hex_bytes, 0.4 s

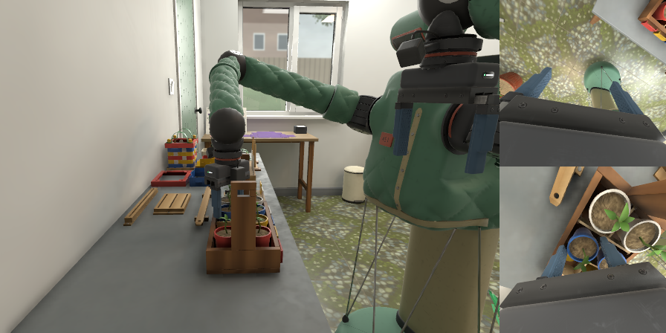R -52 280 704, 0 100 0, 67 0 74, 63. L 264 82 419, 0 100 0, -30 0 95, 110. Base. Camera 351, 0 23 97, 100 -1 0

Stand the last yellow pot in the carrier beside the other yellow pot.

80480A6388008008006D5806801803800800800000800800800
